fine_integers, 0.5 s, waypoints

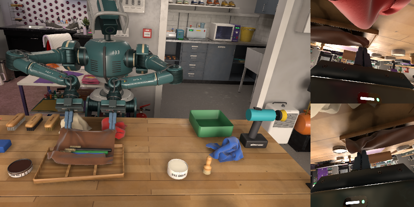R 547 -93 104, 74 7 -67, -10 100 0, 2. L 533 94 97, 74 3 -67, -3 100 0, 2. Base. Camera 1351 229 604, -90 5 -43, 3 100 6
54727,-9307,10420,-1143,23049,454,217,53327,9380,9708,-385,23113,197,188,0,0,0

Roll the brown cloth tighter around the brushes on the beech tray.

51989,-9303,10038,-875,21920,421,0,50596,9354,9508,-253,22070,125,429,0,13,0
